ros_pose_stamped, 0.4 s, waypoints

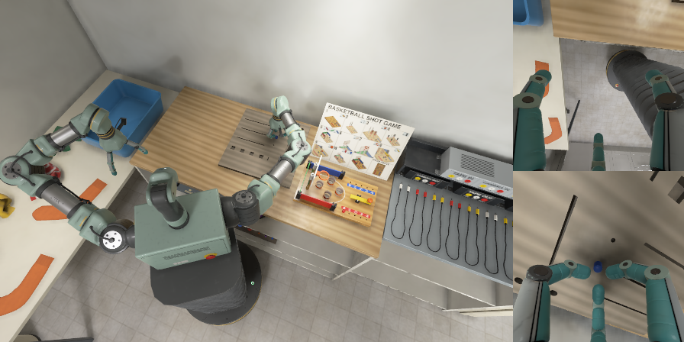R 553 -492 50, 0 0 -100, 57 82 0, 26, tips 0 -21 133, 18 10 133, -18 11 133. L 399 214 329, 0 0 -100, 0 -100 0, 142, tips 0 82 147, 71 -41 147, -71 -41 147. Base. Camera -309 -174 1277, 47 -11 -87, -23 -97 0
right_pose: {position: {x: 0.5526, y: -0.4920, z: 0.0498}, orientation: {x: 0.299, y: 0.954, z: -0.001, w: 0.003}}
right_gripper: {position: 0.0258}
right_thumb: {thumb_x: 0.0000, thumb_y: -0.0211, thumb_z: 0.1326}
right_index: {index_x: 0.0176, index_y: 0.0101, index_z: 0.1327}
right_middle: {middle_x: -0.0184, middle_y: 0.0105, middle_z: 0.1327}
left_pose: {position: {x: 0.3994, y: 0.2136, z: 0.3288}, orientation: {x: 1.000, y: 0.000, z: -0.001, w: 0.000}}
left_gripper: {position: 0.1421}
left_thumb: {thumb_x: 0.0000, thumb_y: 0.0820, thumb_z: 0.1466}
left_index: {index_x: 0.0711, index_y: -0.0410, index_z: 0.1465}
left_middle: {middle_x: -0.0711, middle_y: -0.0410, middle_z: 0.1465}
base: {forward: 0.0000, left: 0.0000, turn_left: 0.000}

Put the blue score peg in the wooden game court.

right_pose: {position: {x: 0.5527, y: -0.4925, z: 0.0193}, orientation: {x: 0.299, y: 0.954, z: 0.000, w: 0.002}}
right_gripper: {position: 0.0262}
right_index: {index_x: 0.0186, index_y: 0.0105, index_z: 0.1331}
right_middle: {middle_x: -0.0187, middle_y: 0.0106, middle_z: 0.1329}
left_pose: {position: {x: 0.3992, y: 0.2135, z: 0.3289}, orientation: {x: 1.000, y: 0.000, z: -0.001, w: 0.000}}
base: {forward: 0.0000, left: 0.0000, turn_left: -0.001}
